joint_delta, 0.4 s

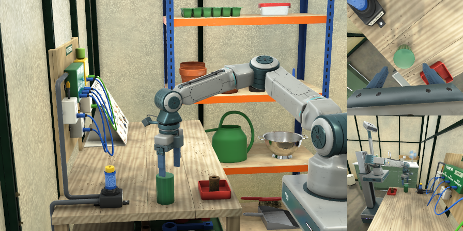R joints 77 70 82 105 -73 78 -123, 508 -233 121, 0 -1 -100, -53 -85 1, 86. Torso joints 553. Base. Camera 578 1207 650, -6 -97 -24, -100 6 -2

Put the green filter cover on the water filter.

R494506492490499498499494 B500500500
